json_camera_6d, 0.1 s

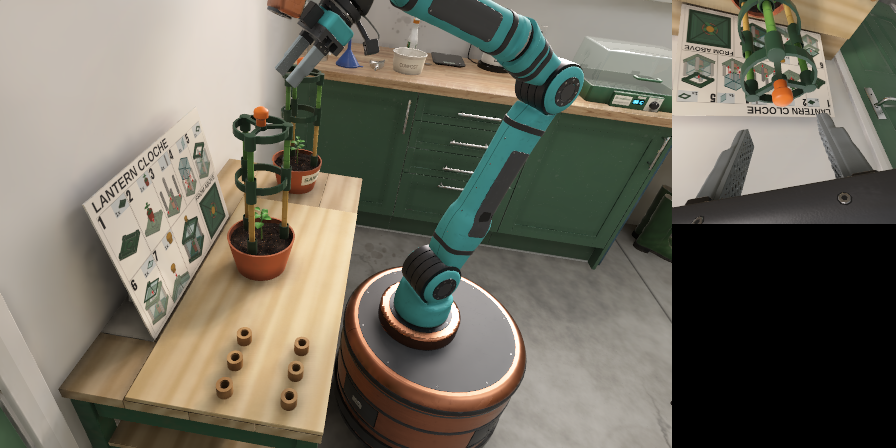R -84 -267 749, -67 71 20, 38 56 -74, 60. Camera 675, 10 -81 -58
{"arm": {"position": [-0.084, -0.267, 0.749], "rotation": [0.640, 0.416, 0.646, 0.378, 0.562, -0.736], "gripper": 0.060}}

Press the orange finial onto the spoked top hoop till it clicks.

{"arm": {"position": [-0.068, -0.285, 0.743], "rotation": [0.641, 0.415, 0.646, 0.378, 0.562, -0.736], "gripper": 0.060}}
